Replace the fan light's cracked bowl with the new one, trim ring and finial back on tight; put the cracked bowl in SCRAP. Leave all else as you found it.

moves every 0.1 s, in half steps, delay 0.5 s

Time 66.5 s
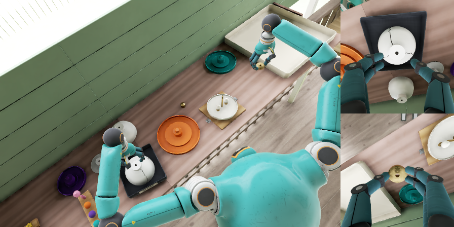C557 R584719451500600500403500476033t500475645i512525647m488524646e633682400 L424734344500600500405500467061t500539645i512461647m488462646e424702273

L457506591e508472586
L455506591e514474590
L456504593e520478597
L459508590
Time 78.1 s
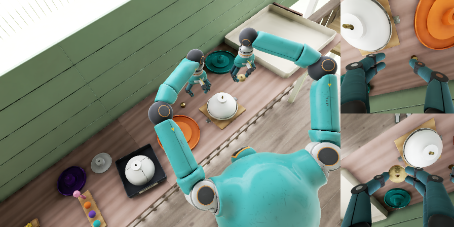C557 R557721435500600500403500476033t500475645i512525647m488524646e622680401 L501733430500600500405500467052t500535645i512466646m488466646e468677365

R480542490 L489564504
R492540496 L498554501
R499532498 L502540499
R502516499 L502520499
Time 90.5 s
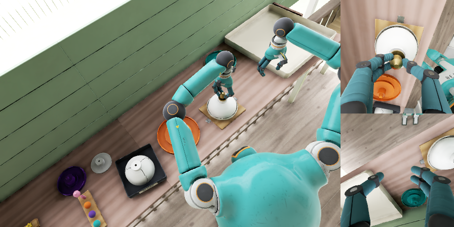C557 R591716437500600500403500476059t500461646i512538647m488537647e646681393 L534733422500600500562500422017t500517645i512484646m488483646e479692376

L498494501500578500500
L500494500500546500500
L500494500500532500500t500485494i500510497m500511496
L500494500500530500500
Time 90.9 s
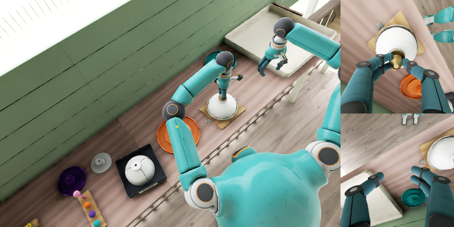C557 R591715437500600500403500476059t500461646i512538647m488537647e646681393 L533733422500600500485500401017t500517645i512484646m488483646e479692375

L500494500500530500500e501508502
L500494500500522500500e507548515
L498494501499510498500e510554516
hold
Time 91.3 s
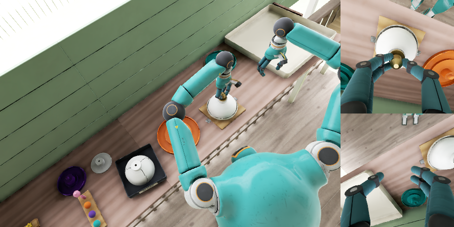C557 R591715437500600500403500476059t500461646i512538647m488537647e646681393 L533733422500600500438500421017t500517645i512484646m488483646e478694376

hold
hold
hold
L500500500
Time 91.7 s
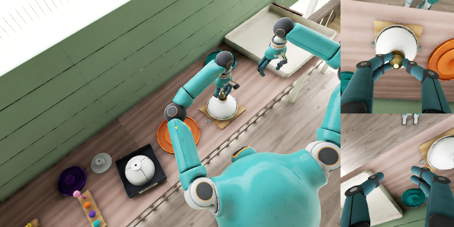C557 R591716437500600500403500476059t500461646i512538647m488537647e646681393 L533733422500600499425500434017t500517645i512484647m488482647e479699377

hold
hold
hold
hold
L500500500
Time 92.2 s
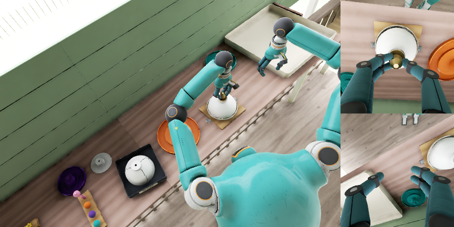C557 R591715437500600500403500476059t500461646i512538647m488537647e646681393 L533733422500600499424500435017t500517645i512484647m488482647e480702378

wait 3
L500496500500498500500t500491497i500506498m500507498
L501494502501492502500t500499500i500501500m500501500e499482496
L501494502501472502500t500501500i500499500m500499500e497464491
L501494502500448500500t500502500i500497500m500498500e493450485
L499496503502422499500t500503500i500496500m500496500e495454485
L499500503500402500500t500505499i500493499m500494499
L500500500500396500500t500506499i500494500m500496500
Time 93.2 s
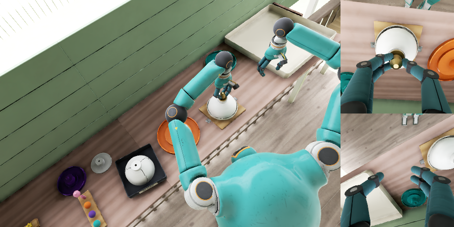C557 R591716437500600500403500476059t500461646i512538647m488537647e646681393 L533733422500600499425500434017t500517645i512484647m488482647e480702378

L500504500500394500500t500504500m500497500
L500500500500394500500
L502498499500394500500
L500500500500394500500e500482494
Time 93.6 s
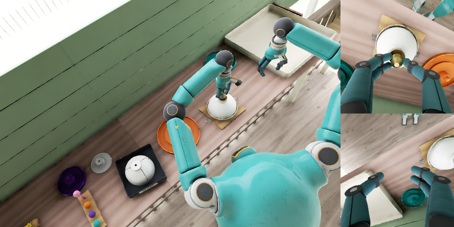C557 R591716437500600500403500476059t500461646i512538647m488537647e646681393 L533732422500600500446500416022t500520646i512482647m488480647e479694376

L500500500500394500500
L499498498500394500500
L500500500500394500500
L500500500500394500500
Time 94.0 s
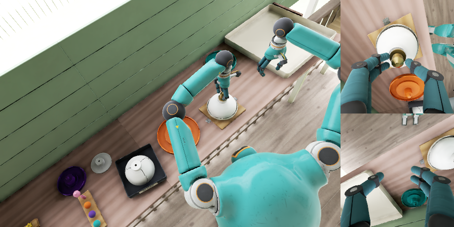C557 R591716437500600500403500476059t500461646i512538647m488537647e646681393 L533733423500600500531500405033t500526646i512476647m488476647e479691375

L500500500500392500500
L500500500500392500500
L500500500500394500500
L500500500500394500500
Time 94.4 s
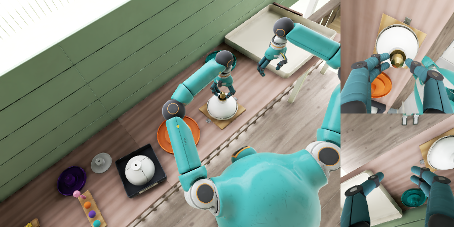C557 R591716437500600500403500476059t500461646i512538647m488537647e646681393 L533733423500600500590500456034t500526646i512475647m488475647e479688374

L500500500500394500500e506478494
L500500500498394501500
L500498500500394500500
L500498500501394502500
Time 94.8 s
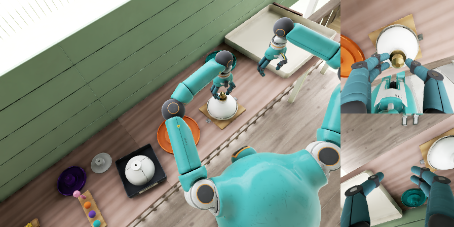C557 R591716437500600500403500476059t500461646i512538647m488537647e646681393 L533733423500600500594500534034t500526646i512475647m488475647e479686373

L500500500500394500500
L500500500500394500500
L500500500500394500500
L500500500500394500500
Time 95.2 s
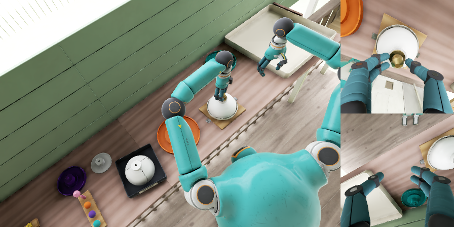C557 R591716437500600500403500476059t500461646i512538647m488537647e646681393 L533733423500600500541500591034t500526646i512475647m488475647e480682371

L500500500500394500500e511478490
L500500500500394500500
L500500500500394500500
L500502500498394501500
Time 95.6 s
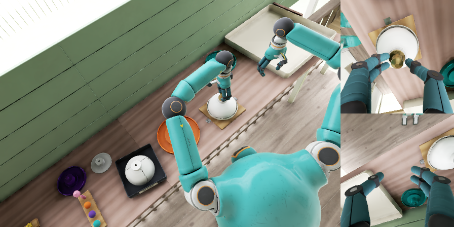C557 R591716437500600500403500476059t500461646i512538647m488537647e646681393 L533733423500600500464500593034t500526646i512475647m488475647e481678370

L500500500500394500500
L500500500500394500500
L499500498500400500500
L500500500500438500500
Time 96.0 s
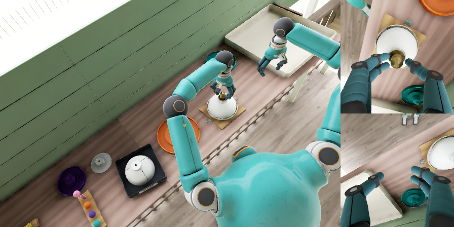C557 R591715437500600500403500476059t500461646i512538647m488537647e646680393 L533732423500600500408500539034t500526646i512475647m488475647e483674368

L500500500500478500500
hold
hold
Lt500495500i500505500m500504500
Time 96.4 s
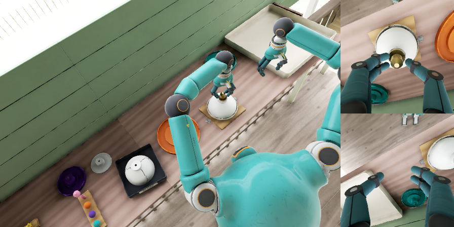C557 R591716437500600500403500476059t500461646i512538647m488537647e646680393 L533733423500600500408500461034t500526646i512475647m488475647e485670366

L500500500500502500500t500494500m500505500
L500500500t500494500i500505500m500505500
Lt500494500i500505500m500505500
L500500500500502500500t500494500i500505500m500505500
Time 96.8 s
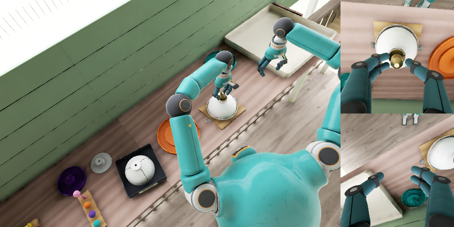C557 R591716437500600500403500476059t500461646i512538647m488537647e646680393 L533733423500600500423500437034t500526646i512475647m488475647e486669365

Lt500499500i500505500m500505500
L502500499500504500500t500500499i500501500m500502500
L502500499500510500500t500492497i500505498m500504498
L500500500500528500500t500485495i500509497m500508497
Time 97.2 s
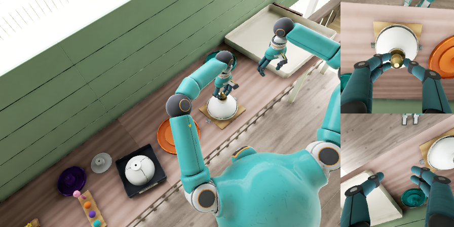C557 R591716437500600500403500476059t500461646i512538647m488537647e646680393 L533733423500600500422500437023t500520646i512480647m488480647e486669365

L500500500500548500500
L500500500500574500500t500487495i500508497
L502500499500596500500
L502500499500604500500i500509496m500508497e490514508
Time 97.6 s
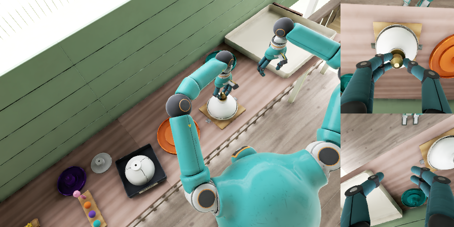C557 R591716437500600500403500476059t500461646i512538647m488537647e646680393 L533733423500600500420500440021t500520646i512482647m488483647e486669365

L502498499500606500500
L501498497500608500500t500486494i500510496m500509496
L501498497500608500500t500484494i500511496m500510496
L501498497500606500500t500483493i500512496m500511496
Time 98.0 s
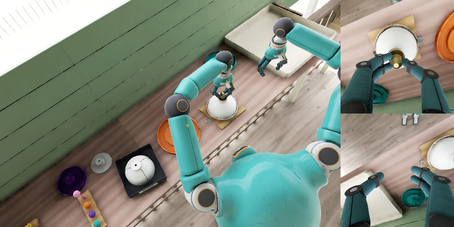C557 R591716437500600500403500476059t500461646i512538647m488537647e646680393 L533733423500600500402500479018t500518646i512483647m488483647e485671366

L501498497499606498500
L499498496499606498500
L499498496500606500500
L499498496501606502500
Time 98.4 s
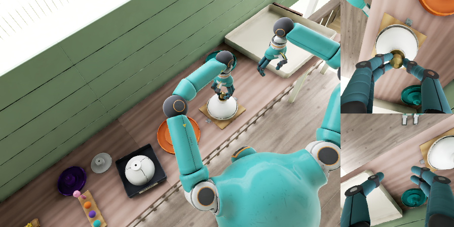C557 R591715438500600500403500476059t500461646i512538647m488537647e646681394 L533733423500600500417500556018t500518646i512483646m488484646e482675368

L499498496500606500500e500510506
L497498497498606501500
L497498497500606500500
L497498497500606500500
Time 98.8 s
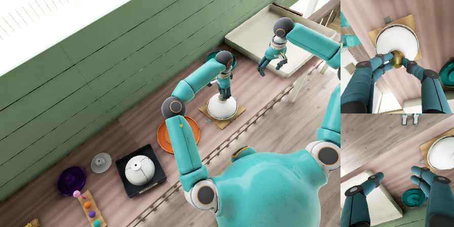C557 R591716438500600500403500476059t500461646i512538647m488537647e646681393 L533733423501600500482500598017t500518646i512483646m488484646e480679370

L497498497500606500500
L496498499500606500500
L496498499501606502500
L496498499501606502500
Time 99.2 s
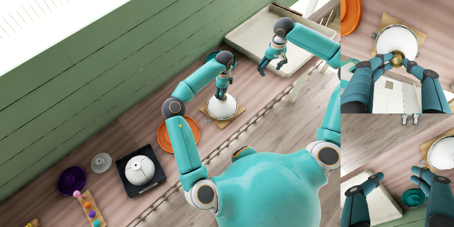C557 R591715437500600500403500476059t500461646i512538647m488537647e646681393 L533733423500600500550500587017t500518646i512483646m488484646e480682372

L496498499500606500500
L496498501500606500500
L496498501500606500500
L496498501500606500500e501504502
